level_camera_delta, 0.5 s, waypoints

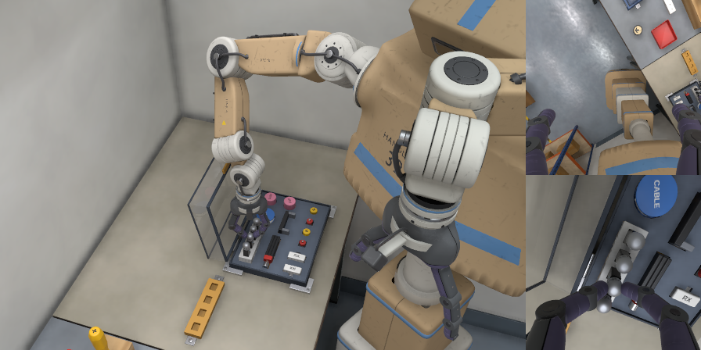R -48 1193 960, -1 100 0, 100 1 7, 13, tips 0 -14 146, 0 16 146. L 165 609 401, -2 100 -1, -66 0 75, 126, tips 0 75 146, 0 -74 147. Base. Camera 1275, -1 71 70, 100 1 0

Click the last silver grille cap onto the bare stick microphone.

R500507500500500500487t500524487i500464479 L500500500 B500500500
